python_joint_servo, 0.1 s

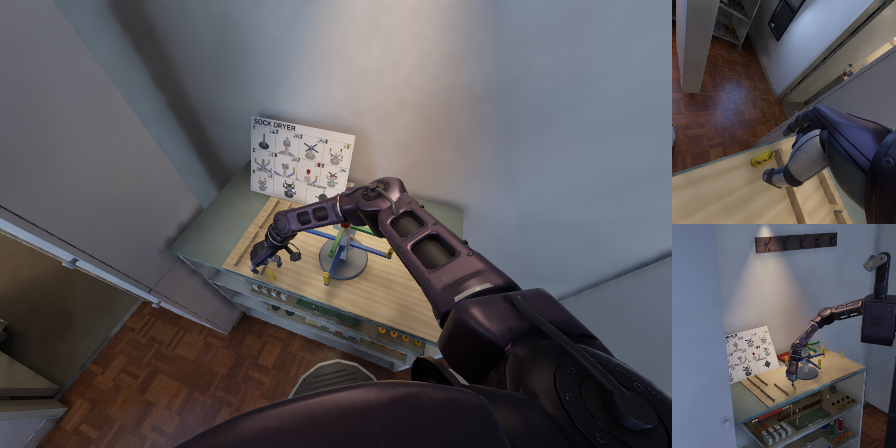R joints 74 3 -118 64 126 -30 -62, 456 127 88, 0 0 -100, -13 99 0, 34, tips 13 8 104, 13 74 105, 5 36 62, -8 34 55, -18 32 50. Torso joints 899. Base. Camera 124 -16 711, 59 -12 -80, -20 -98 0
arm.servo_j([1.286, 0.055, -2.067, 1.112, 2.203, -0.523, -1.074])
arm.gripper.move(0.034)
arm.move_thumb(0.013, 0.008, 0.104)
arm.move_index(0.013, 0.074, 0.105)
arm.move_middle(0.005, 0.036, 0.062)
arm.move_ring(-0.008, 0.034, 0.055)
arm.move_little(-0.018, 0.032, 0.050)
torso.move(0.899)
base.move(0.000, 0.000, 0.000)

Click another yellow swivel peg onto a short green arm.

arm.servo_j([1.252, 0.047, -2.053, 1.074, 2.199, -0.529, -1.100])
arm.gripper.move(0.015)
arm.move_thumb(0.013, 0.022, 0.104)
arm.move_index(0.013, 0.061, 0.105)
arm.move_middle(0.005, 0.037, 0.063)
arm.move_little(-0.018, 0.032, 0.049)
